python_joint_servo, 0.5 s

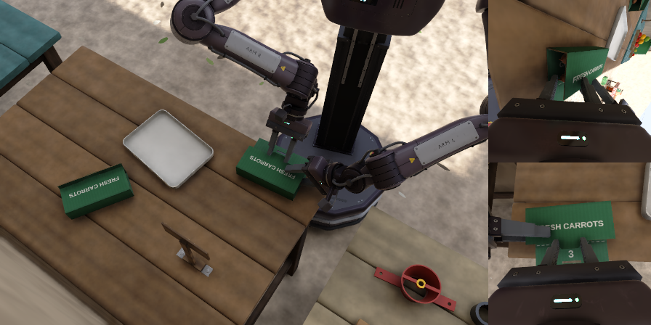R joints 76 36 -120 121 -65 -64 5, 387 -157 53, 56 -12 -82, -21 -98 0, 41. L joints 54 23 -87 76 -42 14 -58, 430 -99 35, -16 -75 -64, -14 -63 77, 46. Torso joints 812. Base. Camera 984 -43 1082, -46 -17 -87, -29 96 -3
right.servo_j([1.322, 0.632, -2.098, 2.118, -1.127, -1.122, 0.094])
right.gripper.move(0.041)
left.servo_j([0.948, 0.393, -1.524, 1.330, -0.732, 0.239, -1.021])
left.gripper.move(0.046)
torso.move(0.812)
base.move(0.000, 0.000, 0.000)

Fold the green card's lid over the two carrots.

right.servo_j([1.328, 0.634, -2.105, 2.116, -1.110, -1.117, 0.081])
right.gripper.move(0.051)
left.servo_j([0.944, 0.385, -1.528, 1.316, -0.727, 0.240, -1.026])
left.gripper.move(0.047)
